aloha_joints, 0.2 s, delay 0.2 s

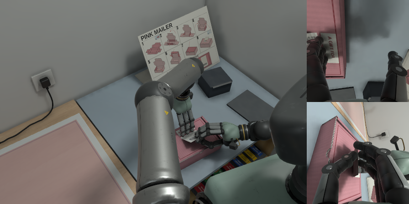R joints 54 60 -101 107 11 19 72, 494 -79 112, 35 90 -24, 39 9 92, 0, tips 0 -10 145, 23 1 145, 0 8 146, -23 3 146. L joints 93 -12 -123 49 -63 18 -14, 632 -47 88, 9 1 -100, 98 18 9, 126, tips 0 76 145, 23 -75 146, 0 -75 146, -23 -75 146. Torso joints 778. Base. Camera -78 323 1059, 63 -23 -74, -35 -94 0
[1.615, -0.201, -2.152, 0.863, -1.097, 0.320, -0.238, 1.00, 0.000, 0.076, 0.145, 0.023, -0.075, 0.146, 0.000, -0.075, 0.146, -0.023, -0.075, 0.146, 0.937, 1.053, -1.766, 1.860, 0.183, 0.328, 1.264, 0.00, 0.000, -0.010, 0.145, 0.023, 0.001, 0.145, 0.000, 0.008, 0.146, -0.023, 0.003, 0.146, 0.778, 0.000, 0.000, 0.000]

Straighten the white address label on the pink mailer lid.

[1.604, -0.186, -2.149, 0.925, -1.068, 0.227, -0.195, 0.94, 0.000, 0.076, 0.145, 0.023, -0.070, 0.148, 0.000, -0.071, 0.148, -0.023, -0.072, 0.148, 0.940, 1.057, -1.764, 1.863, 0.179, 0.330, 1.267, 0.09, 0.000, -0.017, 0.145, 0.023, 0.010, 0.146, 0.000, 0.014, 0.147, -0.023, 0.012, 0.146, 0.777, 0.000, 0.000, 0.000]
